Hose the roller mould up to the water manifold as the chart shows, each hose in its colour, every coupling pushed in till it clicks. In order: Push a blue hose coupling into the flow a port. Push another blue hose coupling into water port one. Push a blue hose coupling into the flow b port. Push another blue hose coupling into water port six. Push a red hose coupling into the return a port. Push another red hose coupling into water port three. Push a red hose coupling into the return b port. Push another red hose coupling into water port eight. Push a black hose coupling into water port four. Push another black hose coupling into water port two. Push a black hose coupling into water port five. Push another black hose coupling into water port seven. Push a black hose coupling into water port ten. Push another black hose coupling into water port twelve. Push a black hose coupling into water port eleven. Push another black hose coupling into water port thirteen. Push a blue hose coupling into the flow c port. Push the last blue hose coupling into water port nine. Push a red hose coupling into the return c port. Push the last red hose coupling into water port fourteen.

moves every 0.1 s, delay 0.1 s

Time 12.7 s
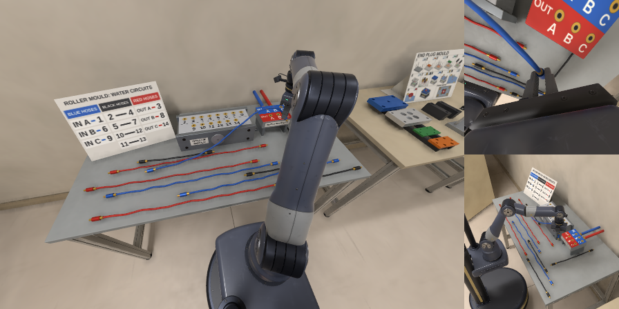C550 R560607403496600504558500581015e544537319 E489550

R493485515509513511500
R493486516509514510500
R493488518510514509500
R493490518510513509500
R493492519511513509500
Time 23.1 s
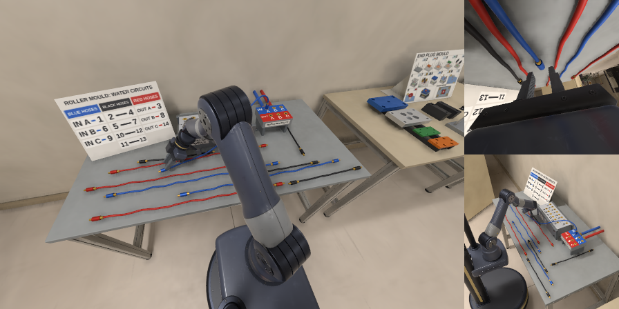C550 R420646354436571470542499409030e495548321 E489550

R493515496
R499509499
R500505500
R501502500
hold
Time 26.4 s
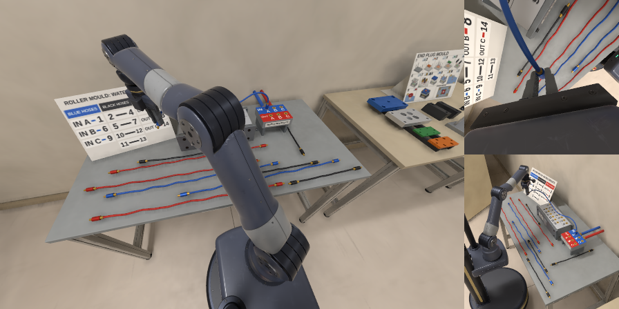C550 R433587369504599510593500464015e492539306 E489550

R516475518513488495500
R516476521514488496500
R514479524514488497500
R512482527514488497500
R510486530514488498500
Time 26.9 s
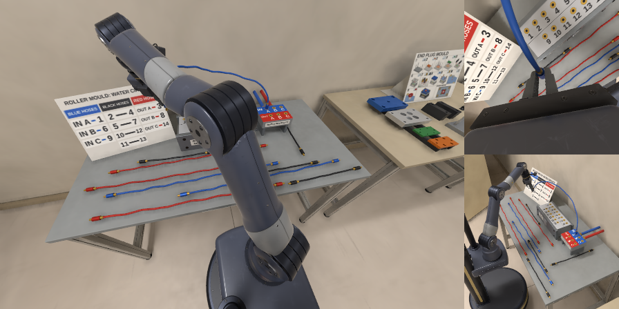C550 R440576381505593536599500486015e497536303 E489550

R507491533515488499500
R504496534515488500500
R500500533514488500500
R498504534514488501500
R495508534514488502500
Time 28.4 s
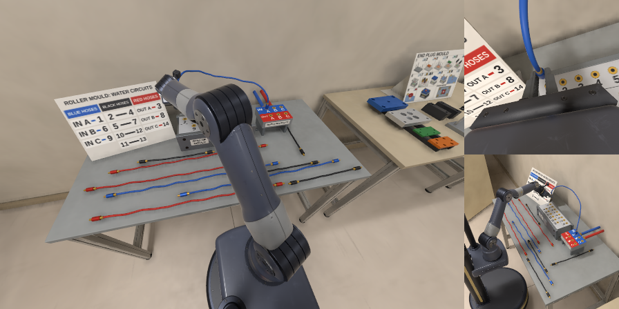C550 R437608420485570570598500521015e496543315 E489550

R502521494
R502513497
R502506498
hold
R501499499
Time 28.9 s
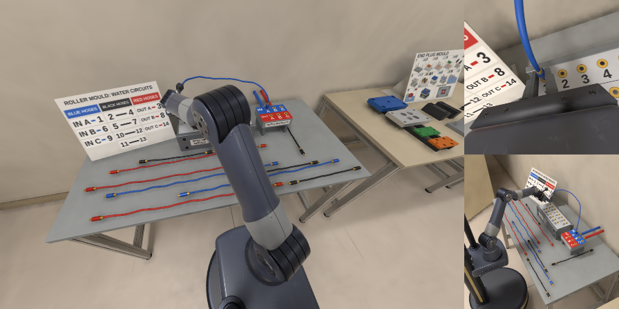C550 R437616418485570570598500521015e495544316 E489550

hold
hold
hold
R501503500
R501507500
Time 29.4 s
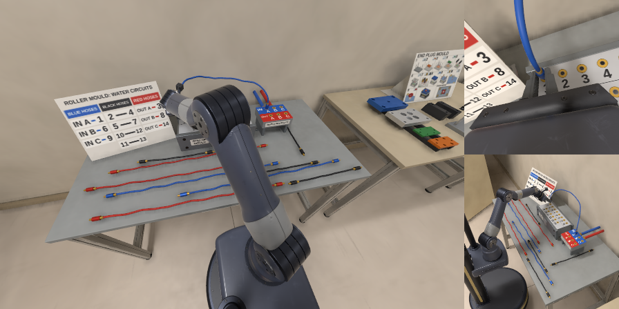C550 R437616418485570570598500521015e495544316 E489550

R501507499
R501505499
R501504499
R501504499
R501505499
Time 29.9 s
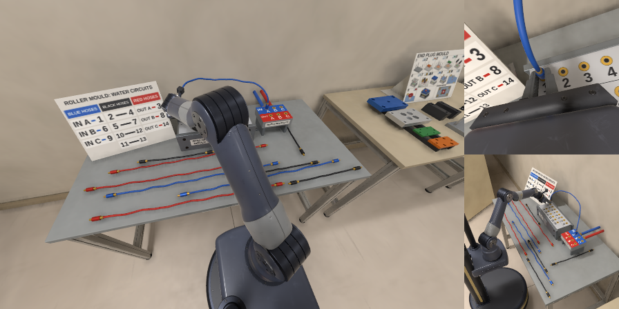C550 R437619418485570570598500521015e494545317 E489550

R501506499
R501506499
hold
hold
R501508500
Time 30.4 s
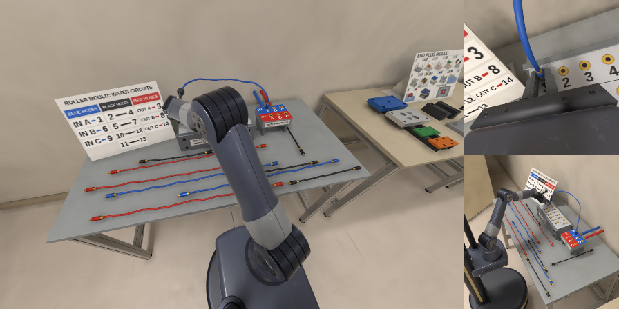C550 R437620418485569570598500521015e494545317 E489550

R501512500
R501515500
R501517500
hold
R501512499
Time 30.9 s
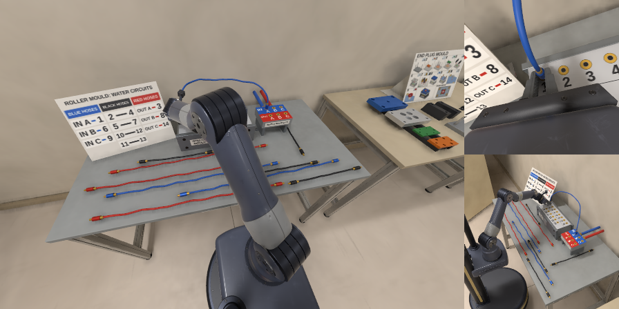C550 R437622419485568571598500521015e493546318 E489550

R501510499
R501507499
R501506499
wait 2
R501503499
R501500499498500500510
hold
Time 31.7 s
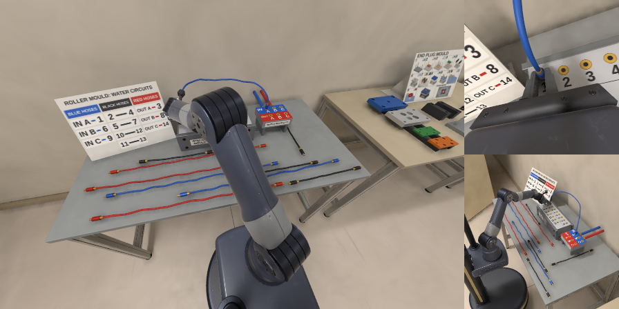C550 R437622418485569570598500521015e494545317 E489550

hold
hold
hold
hold
R503492490
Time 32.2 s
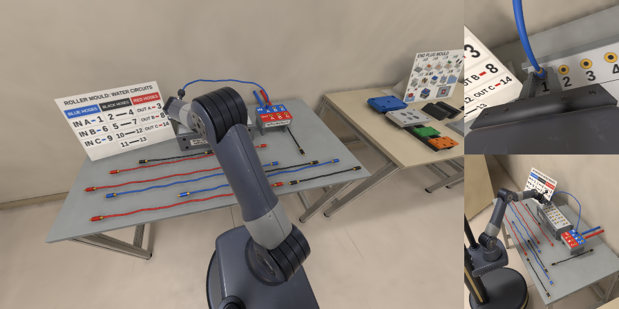C550 R437622418485570570598500521025e494546317 E489550

R505485480
R507476471499499500500
R508471466497497499500
R509465463494494498500
R510463463491491497521
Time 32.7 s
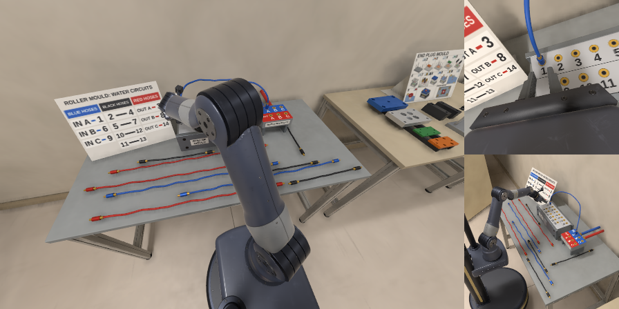C550 R440609403483573566597500526025e502535305 E489550

R515463464489489496500
R521465465488488496500
R533475470488488495500
R544485476488487495500
R551497483488487494500
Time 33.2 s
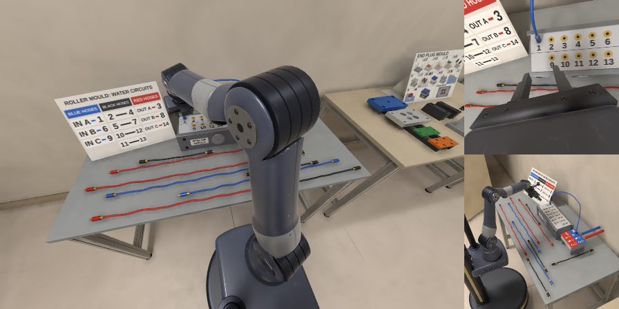C550 R454594386477586545589500546046e515526292 E489550

R555504487488487493500
R554508491489488493500
R555509492489488492500
R556510493489488492500
R557510493490487491500
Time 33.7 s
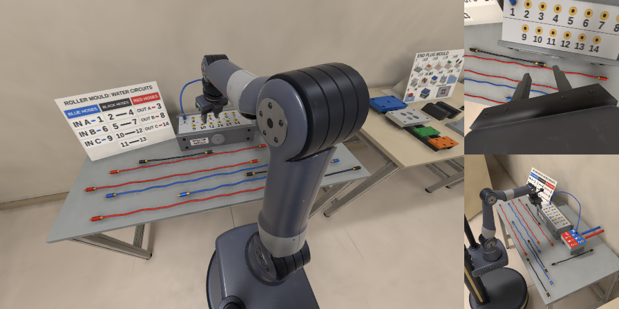C550 R483598381481596522576500565046e524525291 E489550

R557511492490487490500
R557511492490487490500
R557511493491488490500
R557510493492487489500
R557511492492487488500
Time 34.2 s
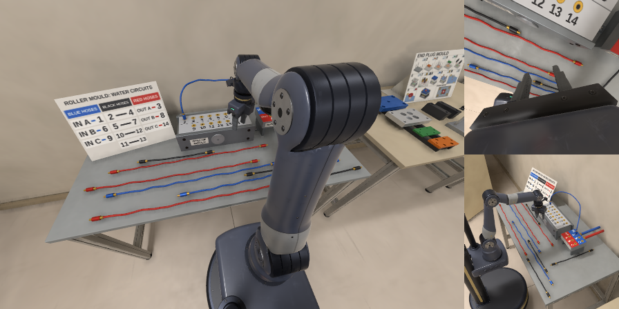C550 R512604377495600503558500582046e528525294 E489550

R558511492492487488500
R557510493493487488500
R558510492494487488500
R558511492495487487500
R556511493495487487500
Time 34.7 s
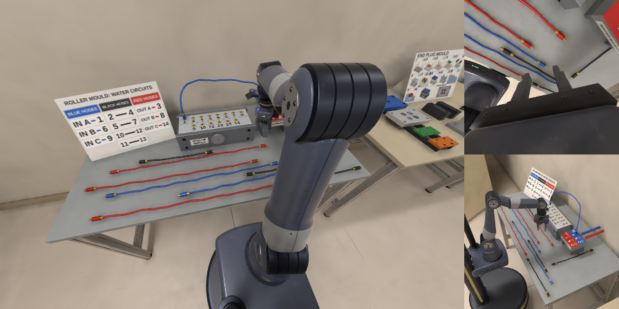C550 R543610373518598493536500593046e532526297 E489550

R556510493496487487500
R558510492496487487500
R556510492497487487500
R556511493498487486500
R556510493499487486500
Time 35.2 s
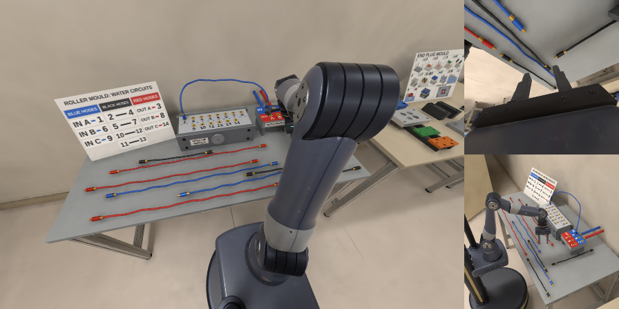C550 R573615370541591495513500599046e537526297 E489550

R556510492499487486500
R555512492500487486500
R552515493500487487500
R550522494501487487500
R544528495502488488500
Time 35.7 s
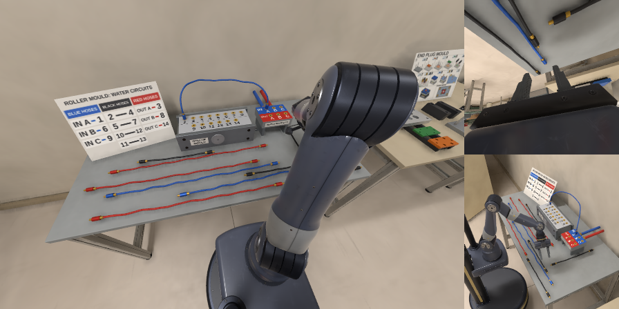C550 R601623366562578507490500599046e542527298 E489550

R532530496501491490500
R519528497501494494500
R510521499501496496500
R505513499
R502507499
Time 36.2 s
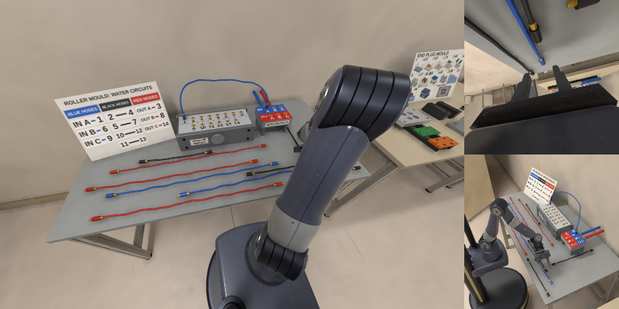C550 R612636365569571515479500598046e548531305 E489550

hold
hold
hold
R508503501500499500484
R518507503
R526511505500498500500
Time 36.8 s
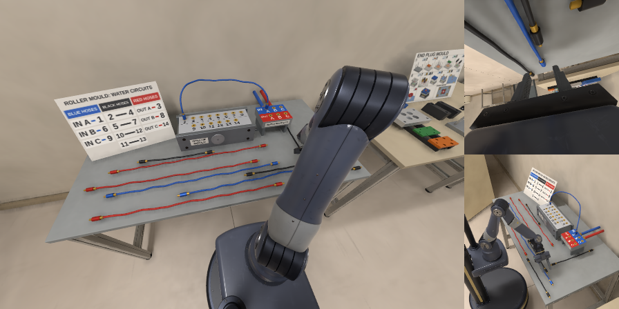C550 R614638365569571515479500598039e551532307 E489550

R531513506
R529518505500498500500
R523521504500498500500
R513519503
R506516501
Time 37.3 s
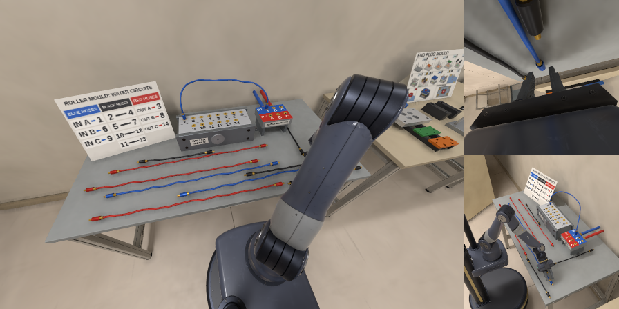C550 R628647368568571517476500597030e561539314 E489550

R502509500
R500505500
R500502500
hold
hold
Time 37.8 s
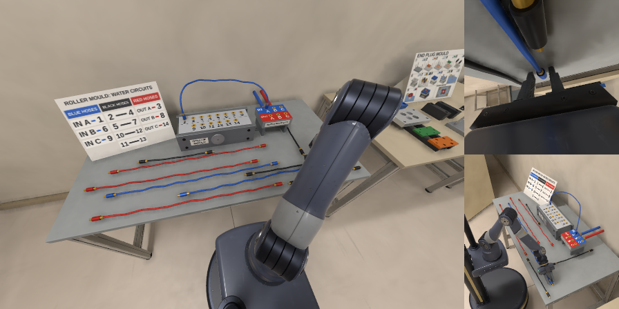C550 R629650368569571517475500597030e562541316 E489550

R500502500500500500470
hold
R500502499
hold
hold
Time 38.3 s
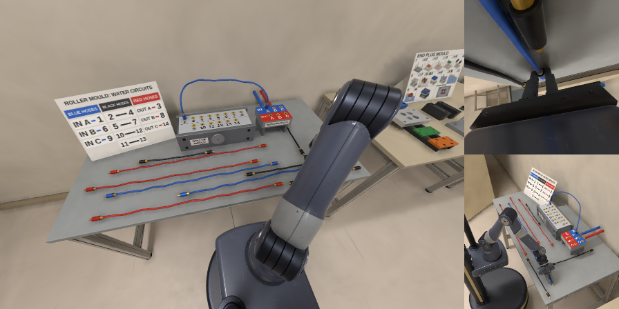C550 R629650368569570518475500597015e562541316 E489550

hold
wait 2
R500490499500500501500
R500478499499502503500
R501467500499507506500
R500463500498511509500
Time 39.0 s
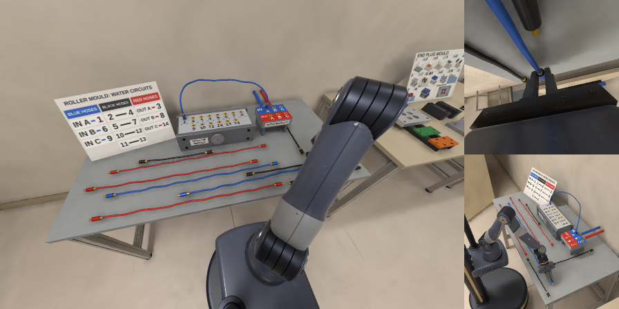C550 R629642368566574514480500598015e560537312 E489550

R496463502498512512500
R492464505499513513500
R489468507499514514500
R486469510500514514500
R481472513501514514500
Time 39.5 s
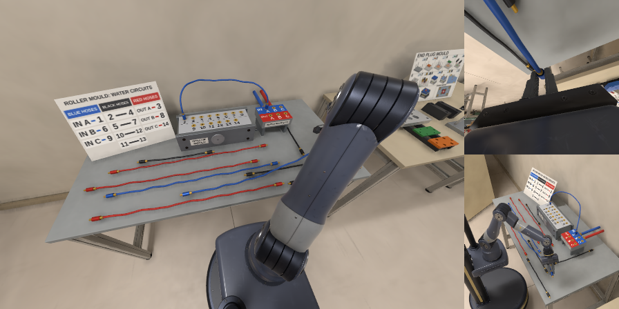C550 R625624371548588498504500600015e557534308 E489550

R478476515501514513500
R476480516502514513500
R475483517503514513500
R474487518503514513500
R472489519504513513500
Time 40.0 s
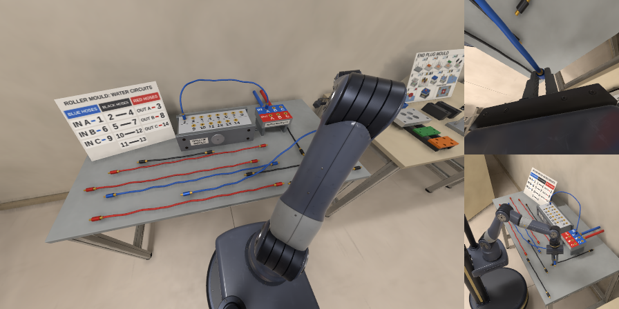C550 R611613381523597493530500595015e557537313 E489550

R472490520505513513500
R473489519506514512500
R473489519506514512500
R472489519507514512500
R472490520508514512500
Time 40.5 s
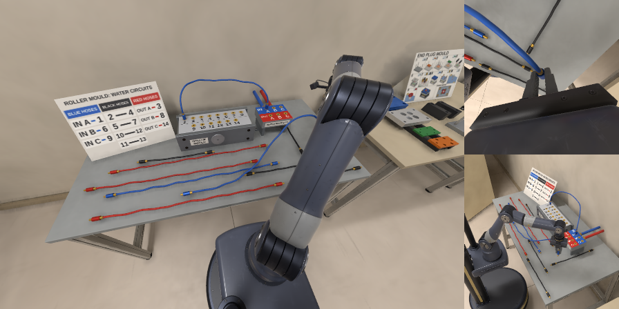C550 R596608391500600500553500585015e557540317 E489550

R471489520508514511500
R472488520509514511500
R472489519509513510500
R472490519510513510500
R473490521510514509500
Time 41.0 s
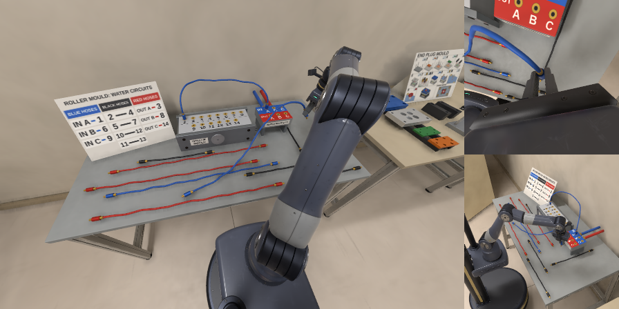C550 R581602403483597519573500569015e555538316 E489550

R474490523511514509500
R476492524511513508500
R477494526512514508500
R479496528512514507500
R482498530513513506500
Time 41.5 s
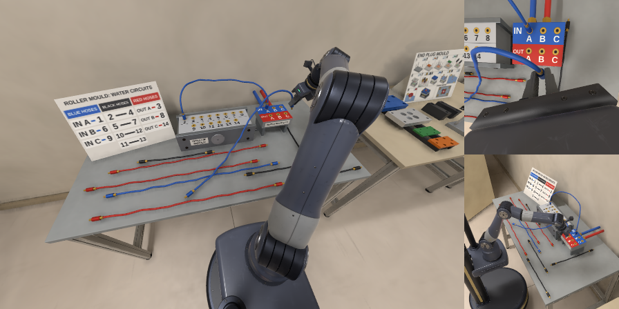C550 R568599417477587543588500547015e550536314 E489550

R485501531513513505500
R488504532513514505500
R490507534513513504500
R491515538511511503500
R492522539508508502500
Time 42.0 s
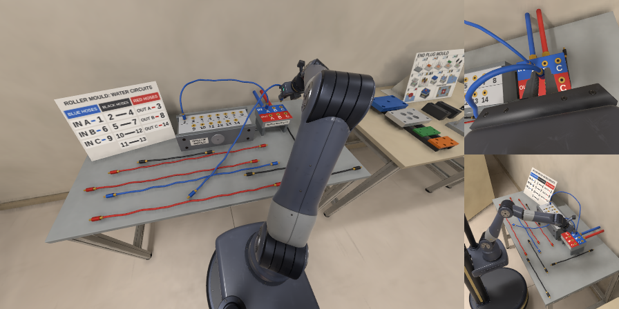C550 R561602436483573566597500525015e547538319 E489550

R494528530504504501500
R498528517
R499521507
R500513501
R500507499
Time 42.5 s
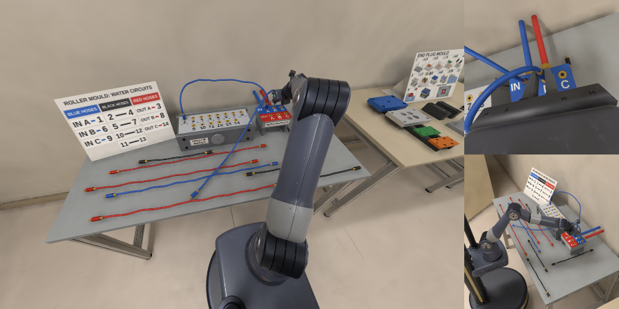C550 R559615445485570569598500521015e548545327 E489550

hold
hold
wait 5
R500502498
R499505498
R499505499
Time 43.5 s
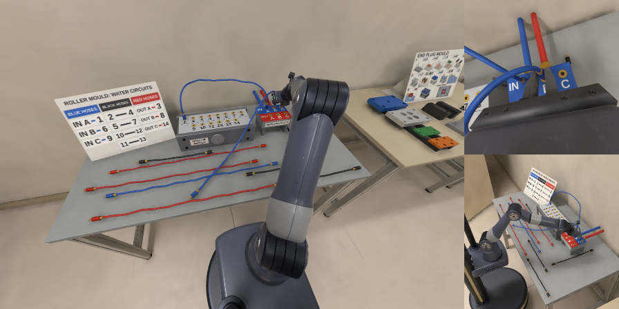C550 R559616445485571569598500521015e548545328 E489550

R500504499
R500504499
R500505499
R500505499
R500507499
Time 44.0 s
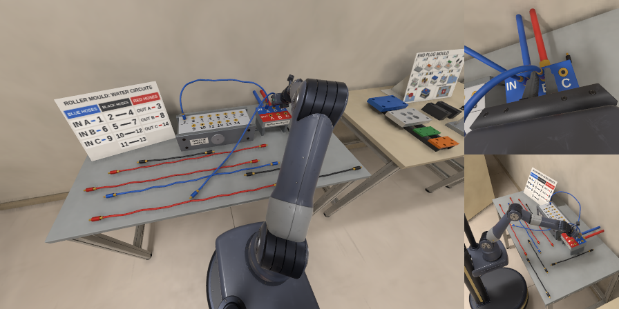C550 R559619445485570569598500521015e548546328 E489550

R500506499500500500500
hold
hold
hold
R500507499
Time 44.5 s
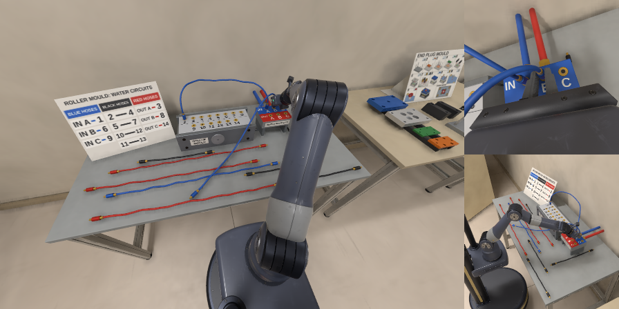C550 R559620445485570570598500521015e548546328 E489550

R500512499
R500515499
R499517499
hold
hold
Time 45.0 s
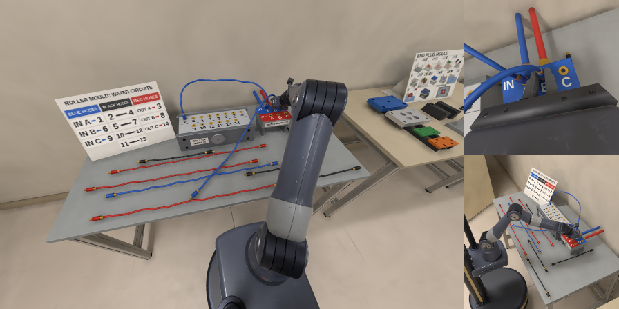C550 R559621445485568571598500521015e548546329 E489550

R500509499
R500507499
R500506499
hold
hold
R500503499
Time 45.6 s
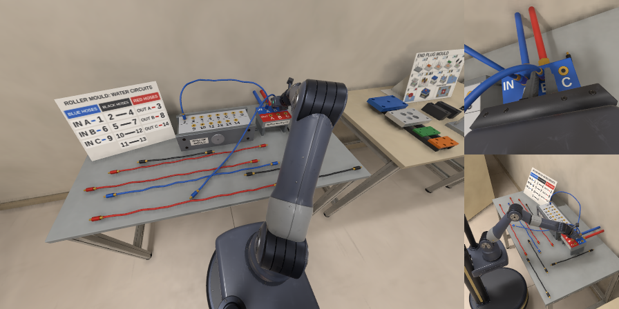C550 R559621445485569571598500521015e548546329 E489550

R500500498498500500510
hold
R500499499
hold
hold
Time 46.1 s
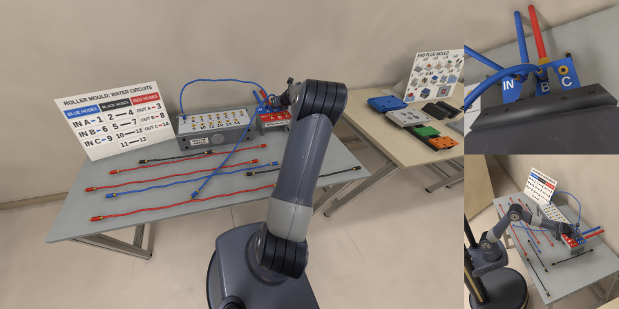C550 R559621444485570570598500521025e548546329 E489550

hold
R502492490
R504485479
R506476470499501499500
R507471466497502499500
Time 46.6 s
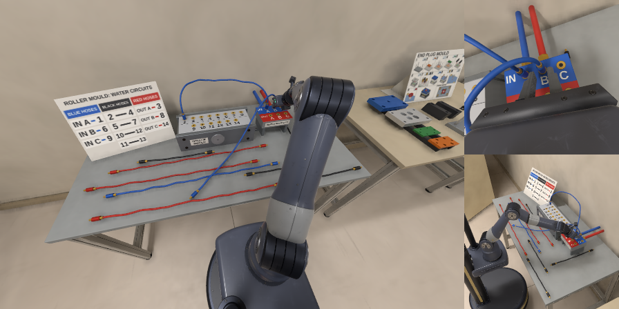C550 R561616437486571569598500520025e547540322 E489550

R508465463492504499500
R507462461487506498521
R503463460484508498500
R496467458483509498500
R483478456483509498500
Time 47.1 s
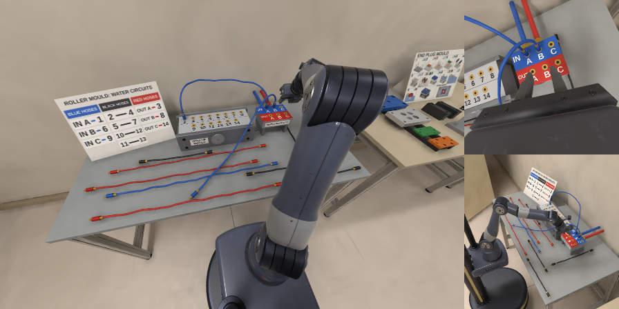C550 R562597416495585553600500509045e542530305 E489550

R472490456483509499500
R463501459482509500500
R459509462482509500500
R457514465482509501500
R457515466483509502500
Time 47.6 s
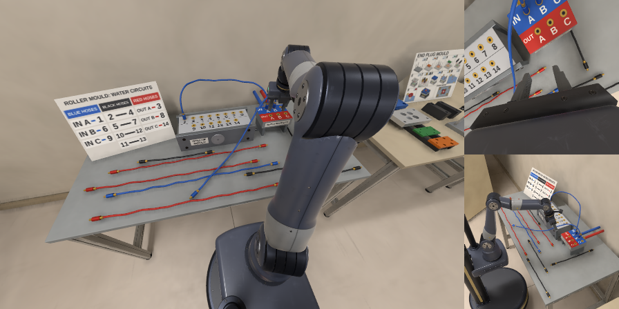C550 R544598395502597524600500492046e535526298 E489550

R456515466483509502500
R457515465483509503500
R457515466483509504500
R457515466483509504500
R456515466483509505500
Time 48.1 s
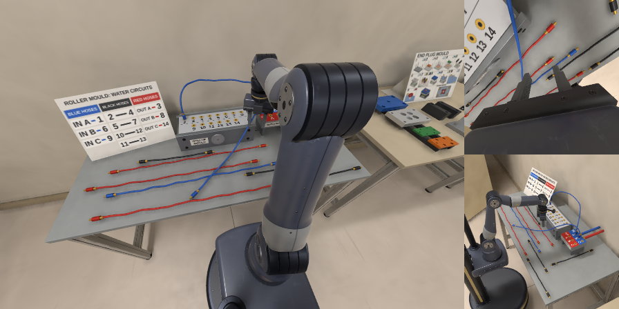C550 R520606376499600494597500475046e529527299 E489550

R456515466483509505500
R456515466483509506500
R457515466484509507500
R456515465484509507500
R457515466484509507500
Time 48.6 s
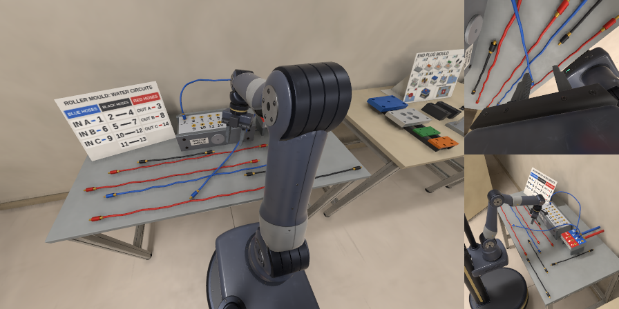C550 R497614358485593466591500460046e524528302 E489550

R457518466484509508500
R458520467485509509500
R461526469486509510500
R465531472486509509500
R475531480489507507500
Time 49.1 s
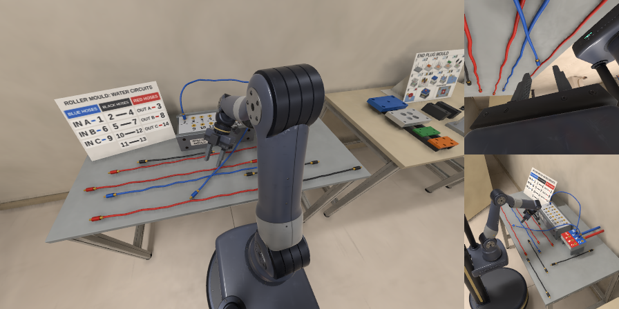C550 R476626341465577446584500445046e519532308 E489550

R484528487493505506500
R492521494496503504500
R496513497
R499507498
hold
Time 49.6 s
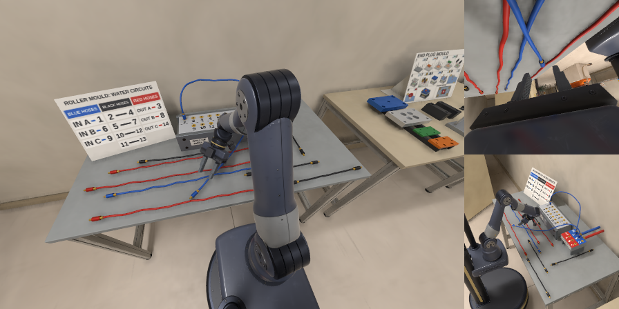C550 R471637338459571443581500442046e516536315 E489550

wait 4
R501500500
hold
hold
hold
R495503493500501500484
R489506486500502500500
R482509479500504500500
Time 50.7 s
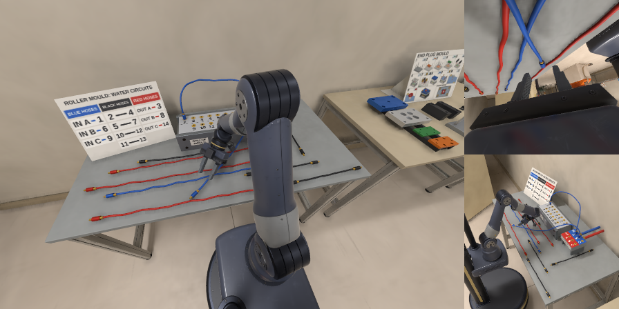C550 R469638336458571443580500441039e515535314 E489550

R479512475500505500500
R481517476500504500500
R485520480500503500500
R491519488500502500500
R496514495
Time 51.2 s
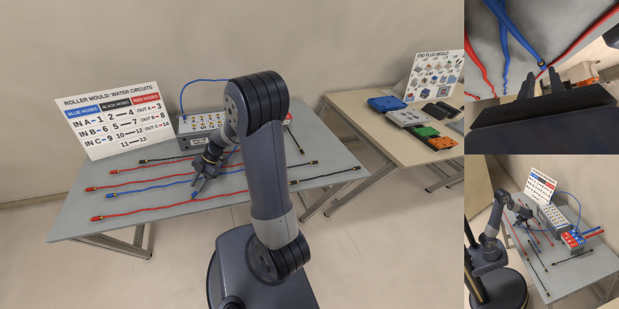C550 R460647325455571446576499435030e509537313 E489550

R499509498
R500506499
hold
hold
R501500500500501500470
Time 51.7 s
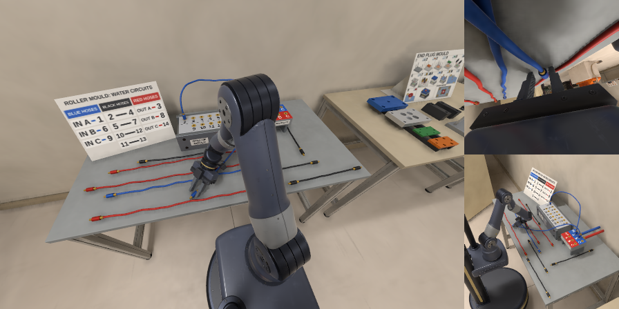C550 R459650324454571446576500435030e508538315 E489550

hold
R501500499500500500500
hold
hold
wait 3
R501489499501499499500
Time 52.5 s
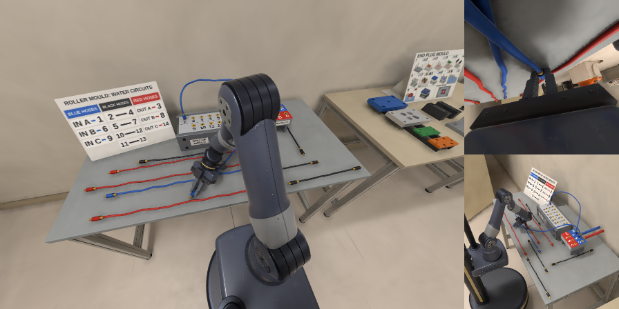C550 R459650324454571447576500435015e508538315 E489550

R501477499502499499500
R501464500504497497500
R501456500507495494500
R501451502510493493500
R501450504511492492500
